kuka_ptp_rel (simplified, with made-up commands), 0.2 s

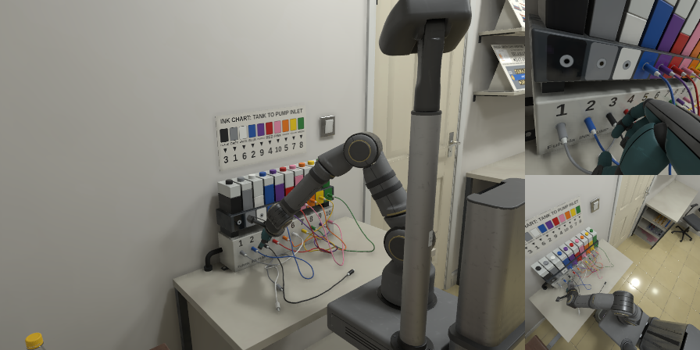R joints -13 22 17 116 97 -39 -24, 525 140 118, 39 26 -88, 60 -80 3, 12, tips 14 22 91, 14 57 92, 6 37 62. Torso joints 531. Base. Camera -465 825 696, 79 -56 -26, -59 -81 -5

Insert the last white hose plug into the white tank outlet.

PTP_REL {A1 2.33, A2 -5.82, A3 -0.36, A4 6.76, A5 -9.21, A6 11.89, A7 -5.00}
GRIP(12.0)
